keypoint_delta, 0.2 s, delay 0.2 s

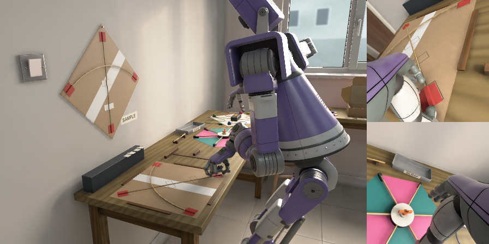R 303 366 1610, 0 100 0, -58 0 82, 96, tips 15 -12 123, 21 106 124, 4 106 125, -13 107 122. L 138 560 1120, -1 100 0, 94 1 33, 31, tips 16 -16 107, 16 -80 108, 7 -44 74, -10 -40 65. Base. Camera 561, -1 27 96, 100 2 0

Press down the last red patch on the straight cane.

R500500500i500500500r500500500 L504490502502499502511502504t500500500i500502499m500500500r500500500 B500500500
